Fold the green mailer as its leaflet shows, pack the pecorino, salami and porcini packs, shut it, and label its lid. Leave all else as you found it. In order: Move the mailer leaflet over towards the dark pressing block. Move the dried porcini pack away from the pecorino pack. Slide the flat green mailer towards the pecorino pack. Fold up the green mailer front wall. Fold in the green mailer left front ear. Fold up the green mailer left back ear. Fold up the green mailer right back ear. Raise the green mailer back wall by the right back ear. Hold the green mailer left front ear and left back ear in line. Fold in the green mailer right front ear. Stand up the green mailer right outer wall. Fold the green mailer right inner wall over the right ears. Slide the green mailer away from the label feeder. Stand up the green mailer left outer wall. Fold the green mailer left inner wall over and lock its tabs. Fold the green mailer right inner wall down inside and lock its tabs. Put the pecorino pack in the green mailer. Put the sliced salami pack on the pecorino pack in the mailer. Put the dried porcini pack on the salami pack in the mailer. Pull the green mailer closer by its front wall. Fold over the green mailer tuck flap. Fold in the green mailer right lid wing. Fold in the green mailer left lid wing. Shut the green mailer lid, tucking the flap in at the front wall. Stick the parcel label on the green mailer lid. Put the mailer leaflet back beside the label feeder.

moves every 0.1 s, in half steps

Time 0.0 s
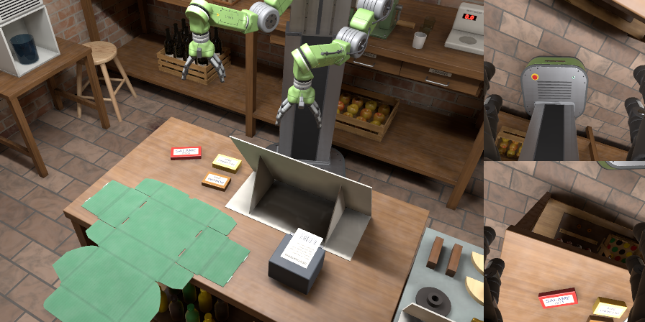C542 R458724622500600500599500488126t518426647i518574647m482574647r482426647e516687667 L546743575500600500401500512126t518574647i518426647m482426647r482574647e596695632

R502498501 L502498501
hold
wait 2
R503498503
hold
hold
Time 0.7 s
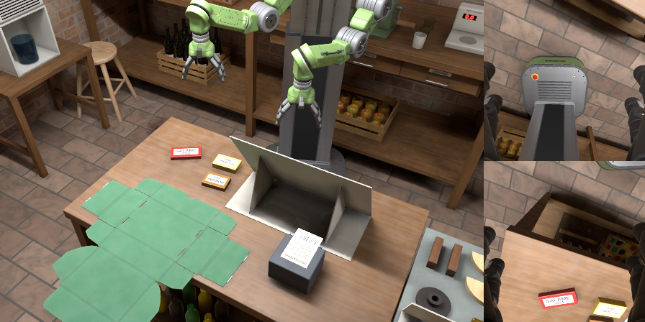C542 R458724622500600500599500488126t518426647i518574647m482574647r482426647e516686667 L546743575500600500401500512126t518574647i518426647m482426647r482574647e596695632

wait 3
R502494501 L503494503
R502480501e500482500 L503480503e500482500
R503464503e500466500 L502464501e500466500
R503456503e500460500 L502458501e498458499
R503462503e500464500 L503464503e500462500
